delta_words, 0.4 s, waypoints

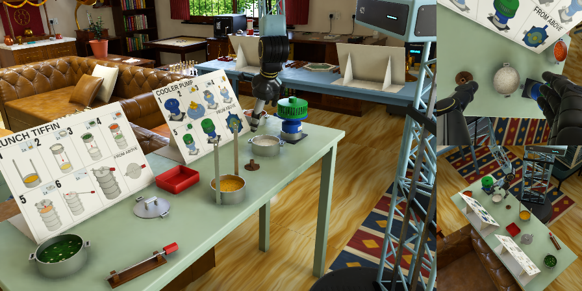R 140 451 1288, -9 90 43, 39 -37 84, 128, tips 0 -77 176, 30 75 178, 0 75 178, -30 75 178. Base. Camera 627, -2 41 91, 100 4 0

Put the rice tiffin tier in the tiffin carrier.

R right 22 down 46 away 11 tipaway 5 cw 3 tipleft 27t500500500i500500501m500500501r500500501 B500500500
